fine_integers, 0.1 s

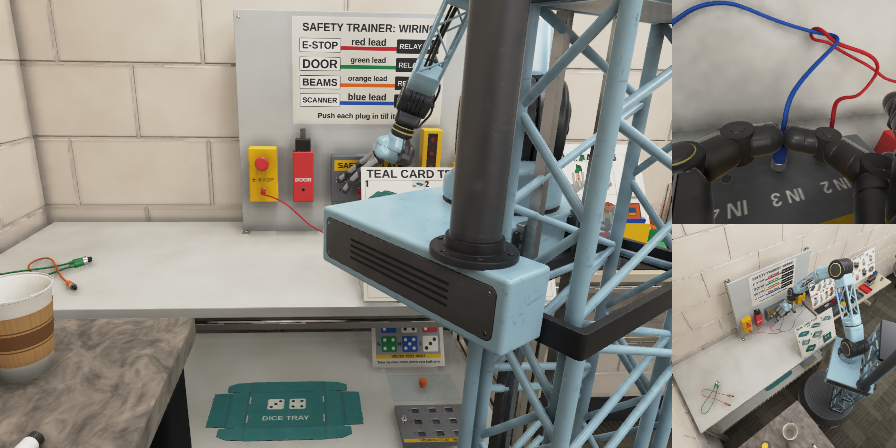R 663 -284 141, 26 21 -94, 46 83 31, 0, tips 0 -13 159, 30 95 177, 0 9 161, -30 107 171. Camera -358 591 474, 77 -56 -30, -58 -81 1
66304,-28358,14078,7555,28128,3984,0,0,-1309,15916,3034,9498,17659,0,896,16117,-3034,10668,17119

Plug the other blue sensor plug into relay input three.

66981,-28837,14352,7519,28071,3880,19,0,269,14806,3034,9397,17659,0,-1569,14350,-3034,10808,17050
